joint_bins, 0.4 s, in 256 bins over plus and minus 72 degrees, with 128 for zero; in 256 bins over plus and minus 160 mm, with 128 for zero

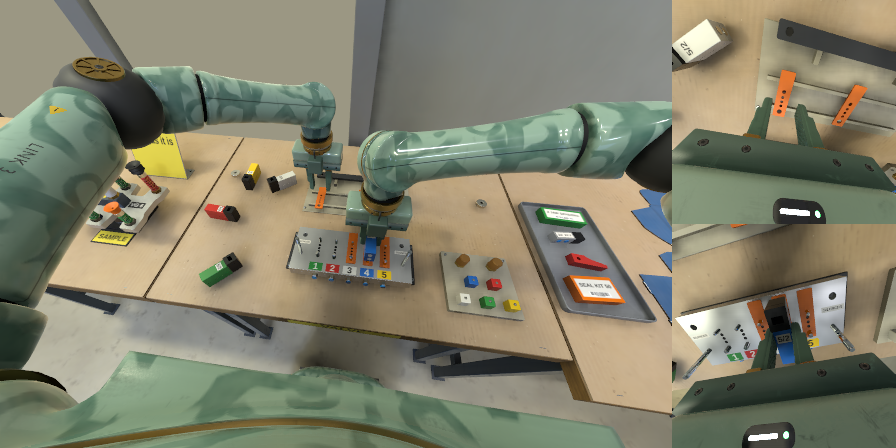R joints 103 18 -105 108 116 -90 116, 416 -33 84, 0 0 -100, 0 -100 0, 21. L joints 103 16 -113 69 126 -85 75, 582 106 65, 0 0 -100, -1 -100 0, 33. Torso joints 292. Base. Camera 157 9 497, 57 7 -82, 13 -99 0

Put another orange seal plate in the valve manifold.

127 128 127 128 126 129 128 0 124 127 128 126 124 131 126 76 128 128 128 128
